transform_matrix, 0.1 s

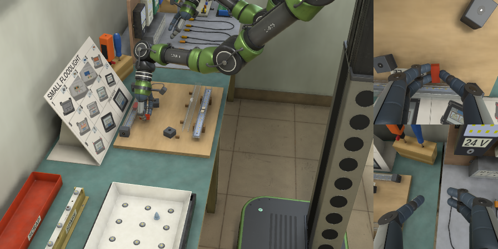R 600 -359 181, 52 10 -85, 18 -98 0, 44, tips 0 -31 145, 12 30 146, -12 30 146. L 624 70 49, 0 -3 -100, 6 100 -3, 12, tips 0 14 145, 12 -17 146, -12 -13 147. Base. Camera 226 1437 1062, 14 -79 -60, -99 -17 0
right matrix: 0.834 0.179 0.521 0.600 0.152 -0.984 0.095 -0.359 0.530 0.000 -0.848 0.181; gripper: 0.044; thumb: 0.000 -0.031 0.145; index: 0.012 0.030 0.146; middle: -0.012 0.030 0.146
left matrix: -0.998 0.058 0.003 0.624 0.057 0.998 -0.032 0.070 -0.004 -0.032 -0.999 0.049; gripper: 0.012; thumb: 0.000 0.014 0.145; index: 0.012 -0.017 0.146; middle: -0.012 -0.013 0.147
base: 0.000 0.000 0.000

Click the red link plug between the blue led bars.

left matrix: -0.974 0.227 -0.003 0.600 0.227 0.973 -0.031 0.062 -0.004 -0.031 -1.000 0.064; gripper: 0.000; thumb: 0.000 0.002 0.140; index: 0.012 -0.008 0.143; middle: -0.012 -0.001 0.142
